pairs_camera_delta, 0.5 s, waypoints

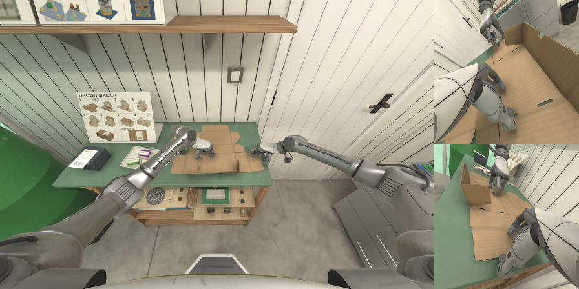R 229 87 846, -22 67 71, -83 -51 22, 31, tips 14 17 122, 17 80 124, 6 47 81, -11 44 72. L -65 77 859, 0 66 75, -98 13 -11, 28, tips 15 -20 122, 17 -81 123, 6 -47 80, -11 -44 71. Base. Head 0 48. Camera 696, 0 -67 -74

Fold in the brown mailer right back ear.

R: position x=-5 y=-4 z=-5 rotation rx=-0.2 ry=-0.1 rz=+0.2 grip=-14 thumb thumb_x=+1 thumb_y=+7 thumb_z=+0 index index_x=+0 index_y=+1 index_z=+0 middle middle_x=+0 middle_y=-1 middle_z=+0 ring ring_x=+0 ring_y=+0 ring_z=+0 | L: position x=-1 y=+12 z=+10 rotation rx=-0.6 ry=-0.8 rz=+0.7 grip=+5 thumb thumb_x=+0 thumb_y=+0 thumb_z=+1 index index_x=-2 index_y=-11 index_z=+4 middle middle_x=+0 middle_y=+0 middle_z=+0 ring ring_x=+0 ring_y=+0 ring_z=+0 | base forward=+0 left=+0 turn_left=+0.0
